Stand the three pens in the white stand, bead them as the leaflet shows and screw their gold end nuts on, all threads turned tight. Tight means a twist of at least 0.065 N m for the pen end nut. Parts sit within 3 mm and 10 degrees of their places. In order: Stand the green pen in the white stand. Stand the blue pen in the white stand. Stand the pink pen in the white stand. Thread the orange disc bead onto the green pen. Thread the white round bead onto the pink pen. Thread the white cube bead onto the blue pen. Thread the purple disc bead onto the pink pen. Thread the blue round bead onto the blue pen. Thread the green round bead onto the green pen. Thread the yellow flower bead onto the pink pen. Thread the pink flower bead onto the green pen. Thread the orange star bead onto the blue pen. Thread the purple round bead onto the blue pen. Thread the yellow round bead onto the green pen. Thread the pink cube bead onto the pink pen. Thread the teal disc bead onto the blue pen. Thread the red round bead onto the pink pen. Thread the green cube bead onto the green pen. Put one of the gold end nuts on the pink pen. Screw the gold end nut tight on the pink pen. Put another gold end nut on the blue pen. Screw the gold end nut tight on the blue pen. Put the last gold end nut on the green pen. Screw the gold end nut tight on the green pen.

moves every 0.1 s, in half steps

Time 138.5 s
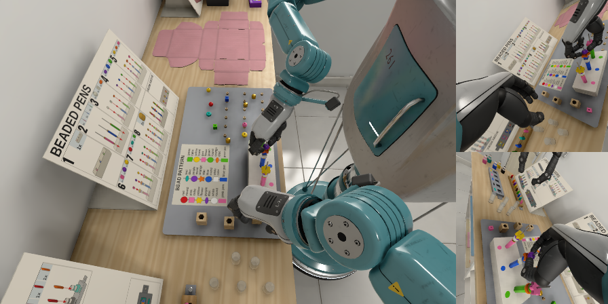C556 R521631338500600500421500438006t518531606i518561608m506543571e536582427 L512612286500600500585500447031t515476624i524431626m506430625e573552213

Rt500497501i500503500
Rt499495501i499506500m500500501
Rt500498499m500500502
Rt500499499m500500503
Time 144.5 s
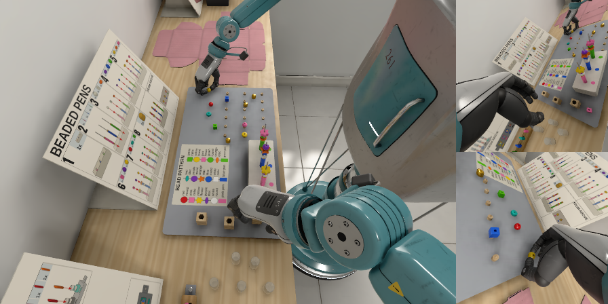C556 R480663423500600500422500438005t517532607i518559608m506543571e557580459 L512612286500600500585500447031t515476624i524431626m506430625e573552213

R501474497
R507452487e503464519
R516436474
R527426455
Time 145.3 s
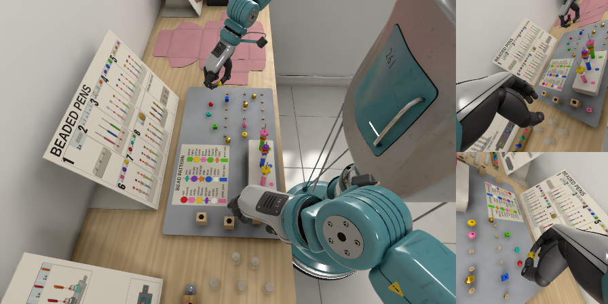C556 R492638402499600501422500437004t517532607i518559608m506543571e560568466 L512612286500600500585500447031t515476624i524431626m506430625e573552214

R551450410
R553454409
R553458409500502500500
R552462407e462506470
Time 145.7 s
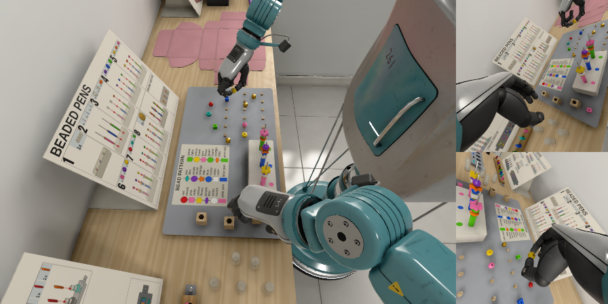C556 R503628383499600501421500438005t517532607i518559608m506543571e556569463 L512612286500600500585500447031t515476624i524431626m506430625e573552214

R553464406e455506460
R555466405499500498500e451508451
R555470405
R552476411
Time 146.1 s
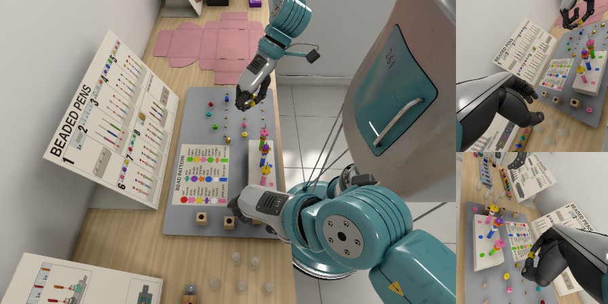C556 R515622363499600500421500438005t517532607i518559608m506543571e546571453 L512612286500600500585500447031t515476624i524431626m506430625e573552214

R547480420
R536486442
R522492464
R510496484
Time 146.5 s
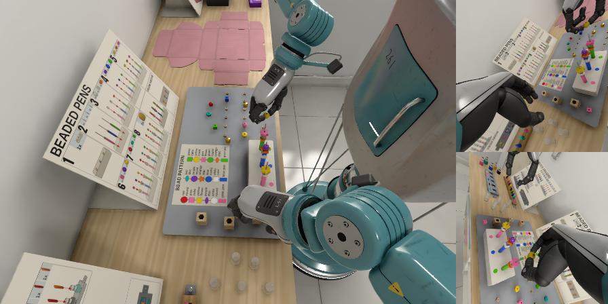C556 R521619352499600501421500438005t517532607i518559608m506543571e539574442 L512612286500600500585500447031t515476624i524431626m506430625e573552214

hold
R500500500
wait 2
R500510500
R500518500
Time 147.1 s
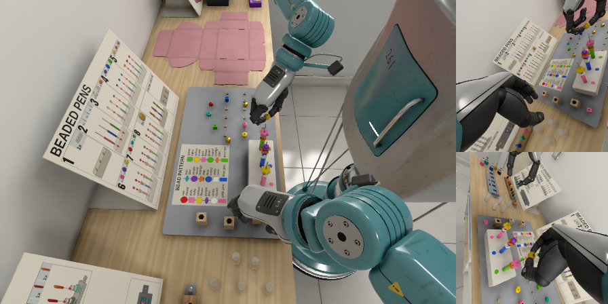C556 R522620352499600500421500438005t517532607i518559608m506543571e539574441 L512612286500600500585500447031t515476624i524431626m506430625e573552213

R500524500
R500526500
R500524500
R500520500
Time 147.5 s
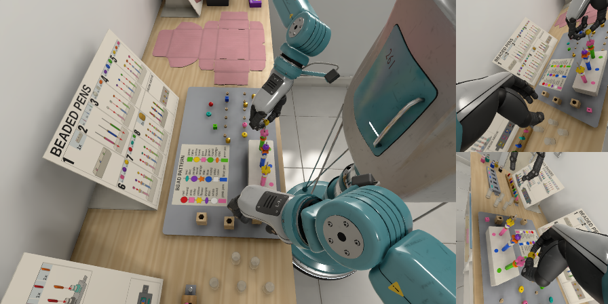C556 R522625352500600501421500438005t517532607i518559608m506543571e540577441 L512612286500600500585500447031t515476624i524431626m506430625e573552213

R500526500
R500534500
R500532500e505510502
R500522500
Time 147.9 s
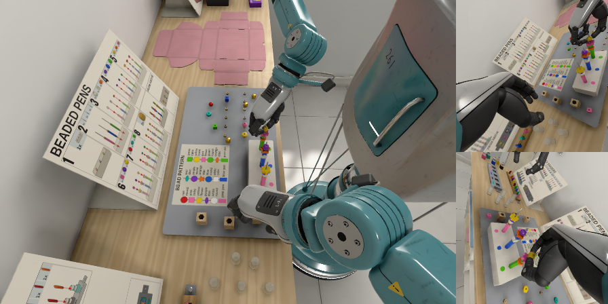C556 R522631352500600500421500438005t517532607i518559608m506543571e541580441 L512612286500600500585500447031t515476624i524431626m506430625e573552213

R500512500i500499500
Rt500499500i500501500
Rt500498500
Rt500497501i500502500
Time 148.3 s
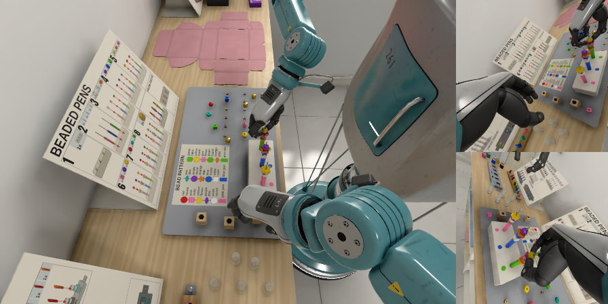C556 R522632352500600500421500438006t517530607i518560608m506543571e542581441 L512612286500600500585500447031t515476624i524431626m506430625e573552214

Rt500497500i500503500
Rt500495501i499507500m500500501
Rt500498499i499506499m500500502
Rm500500503
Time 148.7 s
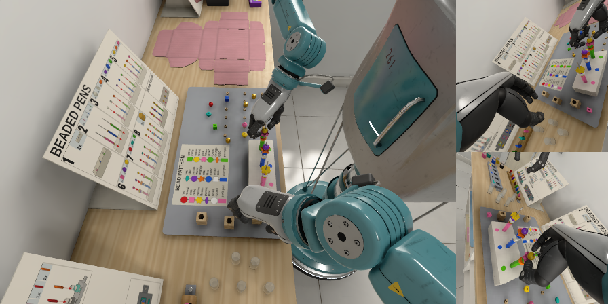C556 R522632352499600500421500438014t517526607i517567608m506543572e542581441 L512612286500600500585500447031t515476624i524431626m506430625e573552214

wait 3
Lt500501500i500498500m500501500
Lt500508502i499489502m499509494
Lt500521502i497476502m499519478
Lt500529500i494472499m500524460
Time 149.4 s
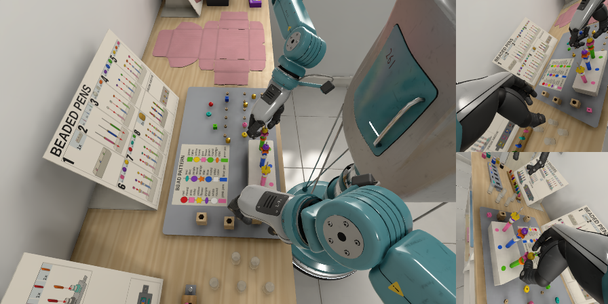C556 R522632352499600500421500438014t517527606i517567608m506543574e542581441 L512612286500600500585500447040t515484626i523419628m506441617e573552214

Lt500528497i493476496m500516459
Lm501505476
Lm501502491
Li499498499m501500495
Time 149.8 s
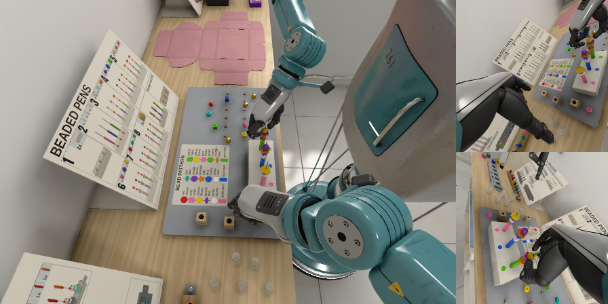C556 R522632352499600500421500438014t517527606i517567608m506543574e542581441 L512612286500600500585500447071t515511623i516395624m506456578e573552214

hold
R500494500 L501504502500498500500t500495501i499505501
R500484500 L500510504500494500500t500489501i499509501
R498464501 L498522510500486500500t500487501i500511500
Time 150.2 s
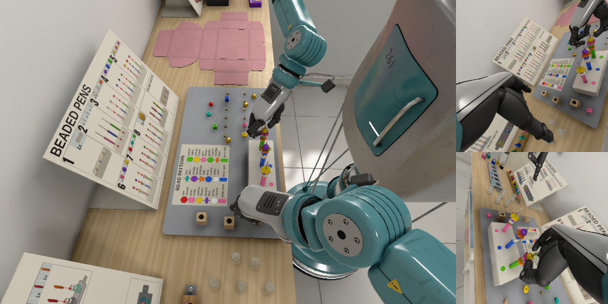C556 R522631352499600500421500438014t517527606i517567608m506543574e541580441 L512613286500600500586500449062t515507624i515403626m507456574e573552214

R497444504 L496538515500476500500t500489499
R491430513500502500500 L500548522500468500500t500490493i500503498
R482424531499504498500 L501552529500464500500t500488485i500506490
R475430553499506498500e511446548 L505554533500462500500t501489484i501511483
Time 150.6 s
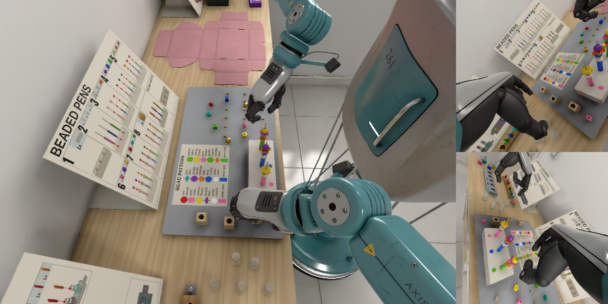C556 R520619354499600500421500439014t517527606i517567608m506543574e540573444 L512620290500600500594500465045t515493621i515410625m507456574e564557217

R472446574500508500500e530450563 L512554532501460502500t501491489i501511484e441540539
R475466589500510500500e548462574 L517554529499460503500t501489495i501509491
R482486598500510500500 L523554524498460501500t501490498i501510497
R491502603500510500500 L527556522500460500500t501495499i501506499
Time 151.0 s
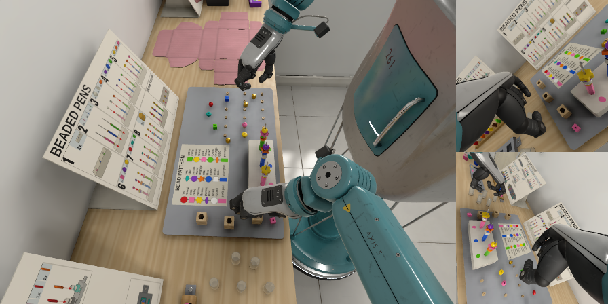C556 R515609373499600500417499445014t517527606i517567608m506543574e549564459 L515633297500600500600500497022t516478607i517427608m507456574e553566226

R498512604500510500500 L529556517500462500500i500505500
R505512598499510498500 L531556513500462500500t500501500i500503500
R511510589499510498500 L532554511500460500500
R513506570502508499500 L531552509500462500500t500497500e487554545
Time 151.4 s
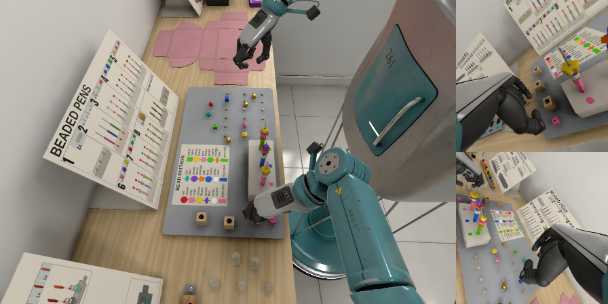C556 R515611392500600499413499451014t517527606i517567608m506543574e568561473 L521644300500600500598500522018t517477607i517432608m507456574e548579235

R510504546502506499500 L529550508500466500500t500499499i500502499m500500499
R505502527 L522540504500472500500t500498500i500500499m499500500
L515528504500480500500t500499500i500501500
L510516502m500500498
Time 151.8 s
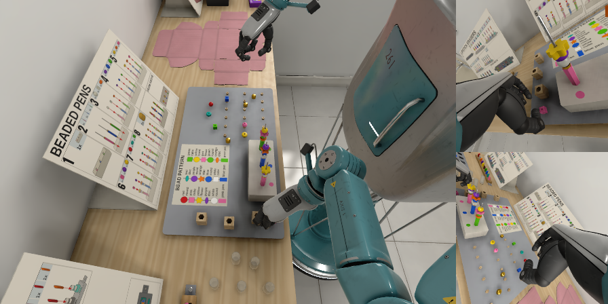C556 R517612401500600499411500454014t517527606i517567608m506543574e575559476 L526654301500600500589500545015t517475606i517433607m506456574e548588242

L503506501497496499500i500499501m500500501
Li500499500m500500501
L500500500500500500500m500500501
hold
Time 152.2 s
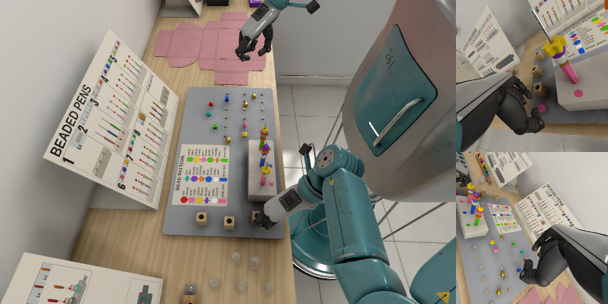C556 R517612401500600500411500454014t517527606i517567608m506543574e574559476 L527655301500600499588500547015t517474606i517432608m506456574e548589243

hold
L500508500
L500518500499500503500
L501530502
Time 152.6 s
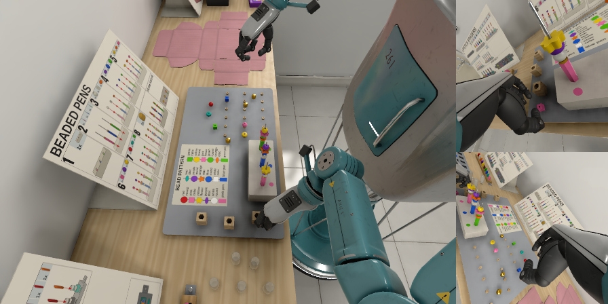C556 R517612401500600500411500454014t517527606i517567608m506543574e574559476 L527656301499600499589501546015t517474606i517432608m506456574e548590243

L501536502499500503500
L500532500
L500522500e499506507
L500512500e496500506
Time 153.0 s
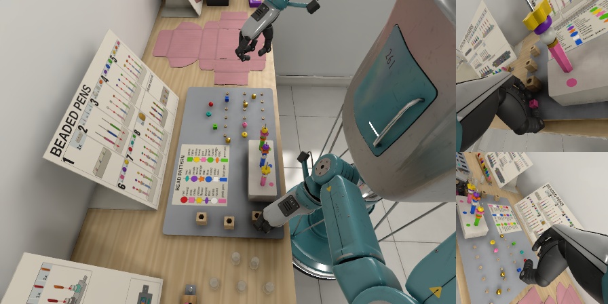C556 R517612401500600500411500454014t517527606i517567608m506543574e574559476 L527663301498600499588502547015t517474606i517432608m506456574e549592245

hold
hold
Lt500497500i500503500
Lt501495500i501505500
hold
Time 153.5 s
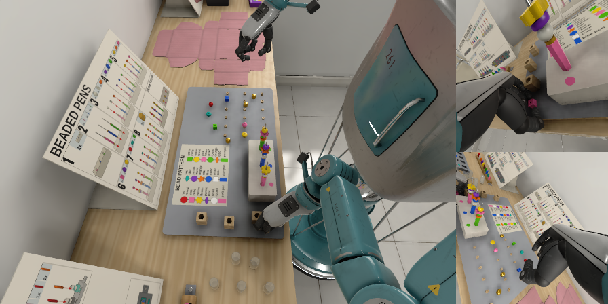C556 R517612401500600500411500454014t517527606i517567608m506543574e574559476 L527663301498600499589502546012t517472607i518434608m506456574e549592245

Li500505500
Lt500498500i500505500
Li500505500
Lt500498500i501505500
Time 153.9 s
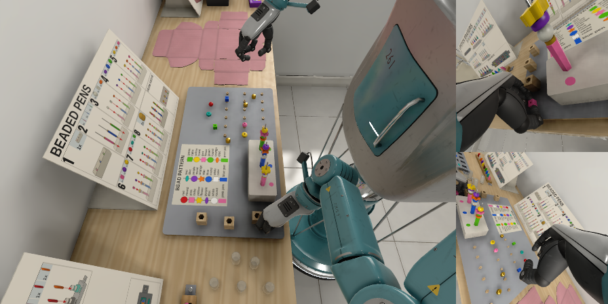C556 R517612401500600500411500454014t517527606i517567608m506543574e574559476 L527663301498600499589502546006t518469607i518440608m506456574e549592245

Lt500497500i501505500
Lt500501500i500501500
Lt500500499i500501499m500500499
Lm500500498
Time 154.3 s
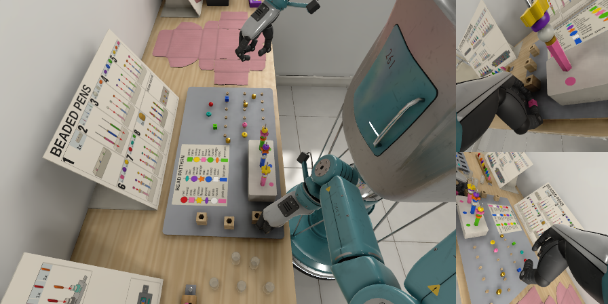C556 R517612401500600500411500454014t517527606i517567608m506543574e574559476 L527663301498600499589502547005t518469607i518442608m506456574e549592245

Lt500497499i500502499m500500497
hold
Lm500500498
Lt500499499
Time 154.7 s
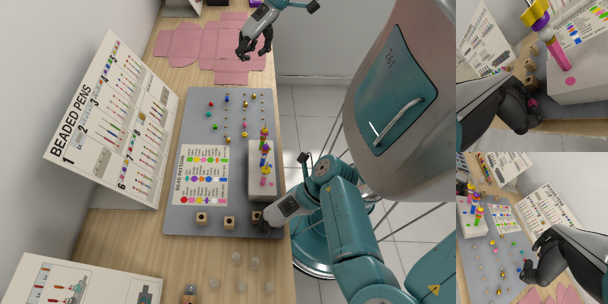C556 R517612401500600500411500454014t517527606i517567608m506543574e574559476 L527663301498600499588502547003t518467606i518442608m506456571e549592245

hold
L500494500
L498484501501500497500
L492464497503502496500
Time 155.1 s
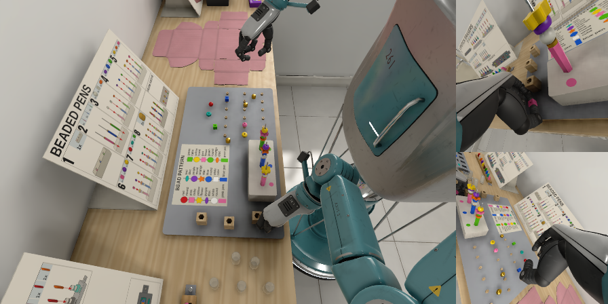C556 R517612401500600500411500454014t517527606i517567608m506543574e574559476 L527662301498600499589502546003t518467606i518442608m506456570e549592244

L485442492501506497500
L475424490501510497500
L467408492500516500500e487438469
L463398498500520500500e484432472
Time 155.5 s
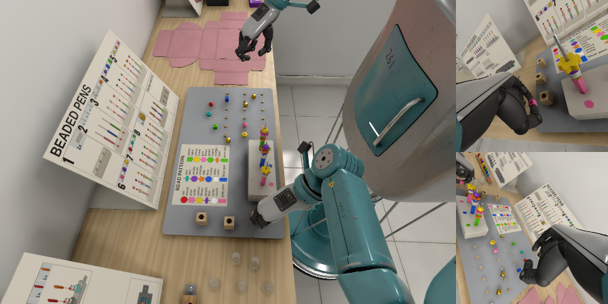C556 R517612401500600500411500454014t517527606i517567608m506543574e574559476 L522646300500600500592500540003t518467606i518442608m506456570e547582238

L462396508500522500500e481434480
L461400524500522500500
R500500500 L461406542500524500500
L472422561500522500500
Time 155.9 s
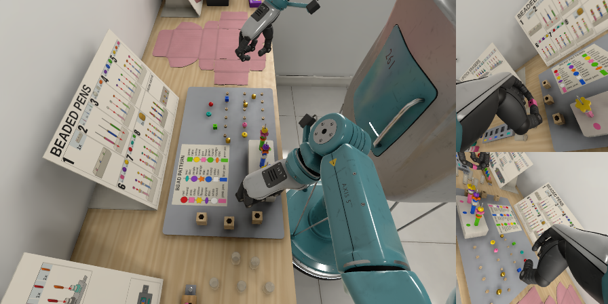C556 R517612400500600500411500454014t517527606i517567608m506543574e574559476 L514625304500600500597500524003t518467606i518442608m506456570e542570237

L487446576500520500500e450478556
L508470579500516500500
L530492568
L542506548
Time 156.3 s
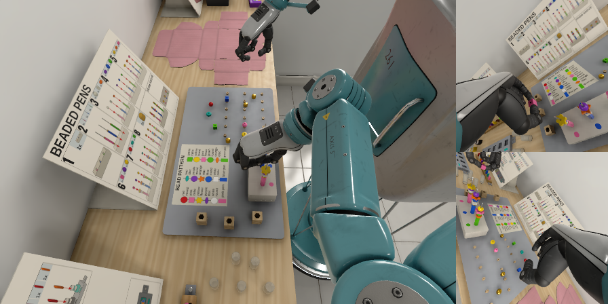C556 R517612401500600500411500454014t517527606i517567608m506543574e574560476 L515617320500600500599500513003t518467606i518442608m506456570e533569250

L539510525
L525506510
hold
hold
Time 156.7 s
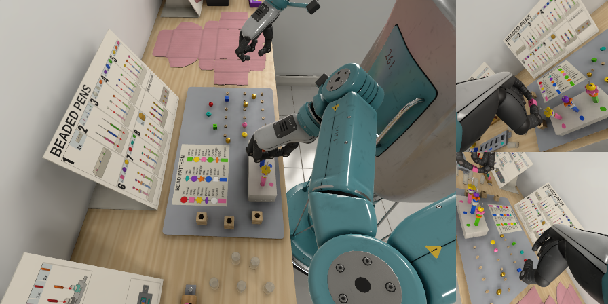C556 R517612400500600500411500454014t517527606i517567608m506543574e574560476 L520619323500600500599500513003t518467606i518442608m506456570e531572255

hold
L500508500499498498500
L501516497499494498500
L501524497500490500500
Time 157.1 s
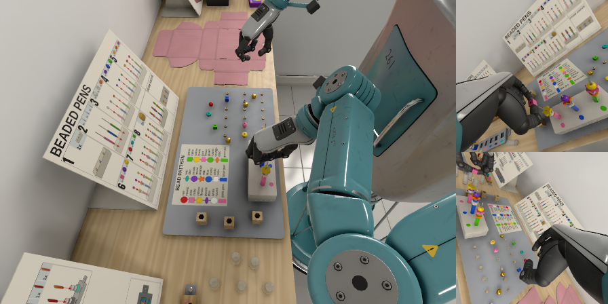C556 R517612401500600500411500454014t517527606i517567608m506543574e574560476 L521621323500600500599500516003t518467606i518442608m506456570e531573255

L502528499500490500500
L500526500e503510505
L500522500e501504502
L500526500
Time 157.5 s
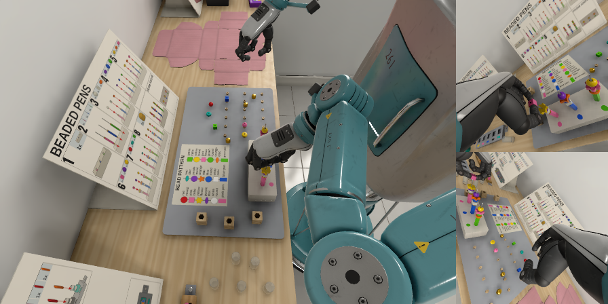C556 R517612401500600500411500454014t517527606i517567608m506543574e574559476 L521626323500600500598500520003t518467606i518442608m506456570e532575256

L500532500
L499532498
L500526500t500500501
L500514500t500500501i500501500
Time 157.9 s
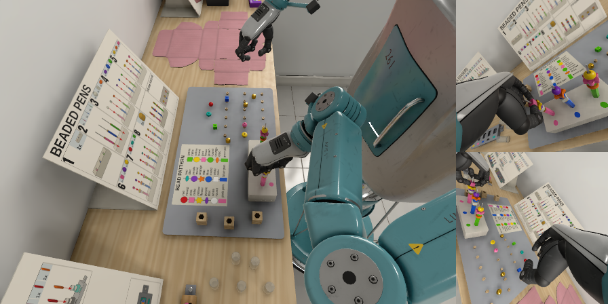C556 R517612400500600500411500454014t517527606i517567608m506543574e574560476 L521632323500600500598500520003t518467606i518442608m506456570e533578256

Lt500501500i500499500
Lt500502500i500498500
Li500498500
Lt500503500i500497500
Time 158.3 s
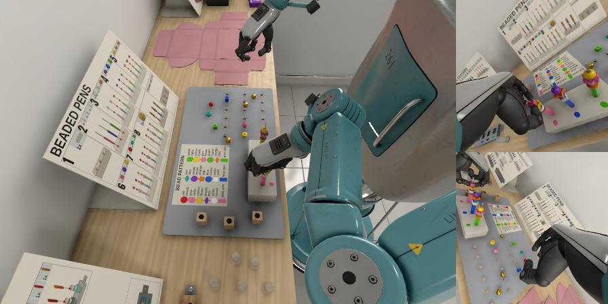C556 R517612401500600500411500454014t517527606i517567608m506543574e574560476 L521633323500600500598500520006t518469607i518440608m506456570e533579256

Lt499505501i499493500m500500501
Lt499503499m500500502
Lm500500503
Lt500500499
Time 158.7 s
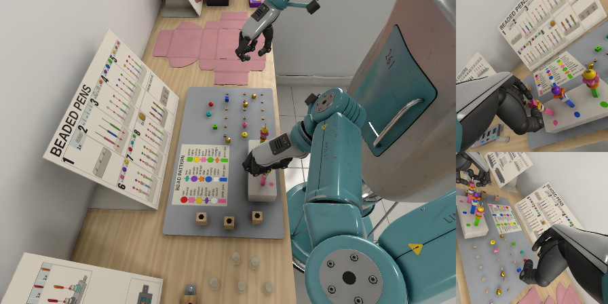C556 R517612401500600500411500454014t517527606i517567608m506543574e574560476 L521633323500600500598500520013t517473606i517434608m506456573e533579256

Li500500499m500500502
hold
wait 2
R493508499t500499500i500501500 L500488500
R483520497 L500472500
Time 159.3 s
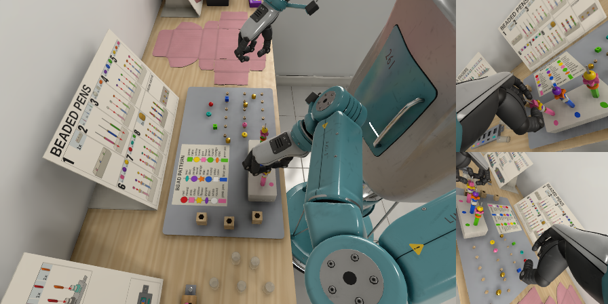C556 R516612400500600500411500454014t517527606i517568608m506543574e574560476 L521632323500600500598500519013t517473606i517434607m506456574e533578256

R468536494 L496448502500502500500e489470501
R453552490 L492428502500508500500e480442496
R441566489e458528474 L479416497500520500500e485416479
R434574489e455532469 L466414490500532500500e501416457
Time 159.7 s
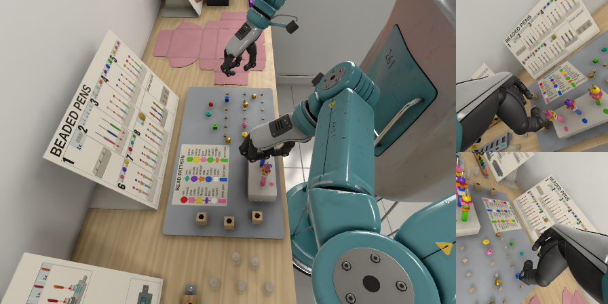C556 R507623399501600500411501453015t517526606i517568608m506543574e567565472 L518618323500600500599500513013t517473606i517434607m506456574e530567254

R432576489499502503500e459536467 L459420471500538500500
R434578489e459540463 L458434452500540500500e550454408
R435578490501502502500e459538458 L461460428500538500500
R436580489 L468486411500538500500
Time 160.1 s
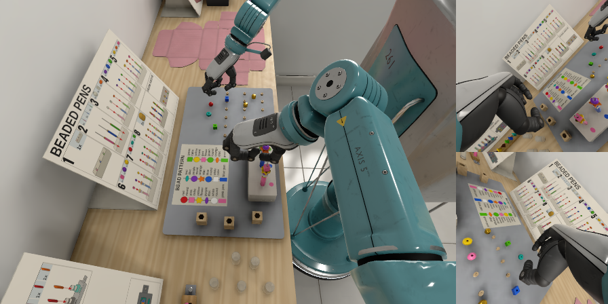C556 R491641396501600500411501454015t517526606i517568608m506543574e558573463 L509604311500600500598500481013t517473606i517434607m506456574e540556236

R442574491 L481506404500540500500
R452566493 L496522403500540500500
R467548496 L510532412500536500500
R481530498 L519532426500532500500
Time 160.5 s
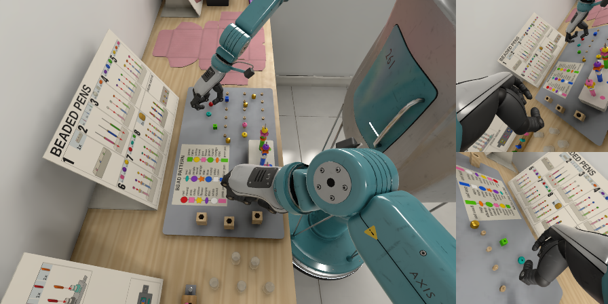C556 R482654395501600500411500455015t517526606i517568608m506543574e552579455 L509609292500600499589500455013t517473606i517434607m506456574e563555218

R491514500 L519526448500524500500
L516518470500516500500
L509510487
R500500500
